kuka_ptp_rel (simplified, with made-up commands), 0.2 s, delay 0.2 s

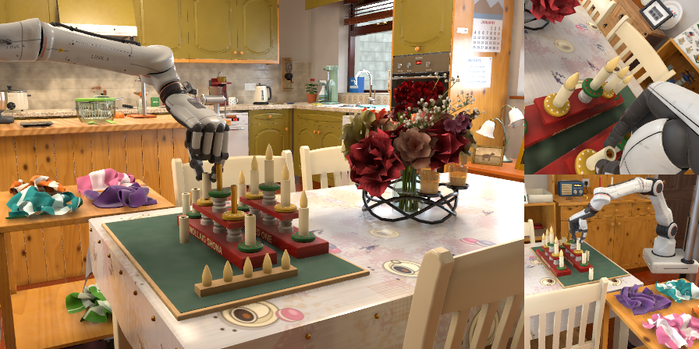R joints -37 28 71 -64 89 55, 664 306 930, -2 -2 -100, 80 -59 0, 6, tips 21 47 176, 22 84 178, 9 64 89, -15 60 80, -31 59 72. Torso joints 333. Camera 695 -863 1136, 8 98 -18, 100 -9 -1

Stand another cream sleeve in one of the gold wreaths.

GRIP(0.0)
SET_thumb({thumb_x 0.0, thumb_y -1.7, thumb_z 0.5})
SET_index({index_x -0.5, index_y 1.6, index_z 0.6})
SET_ring({ring_x 0.1, ring_y 1.0, ring_z -1.1})
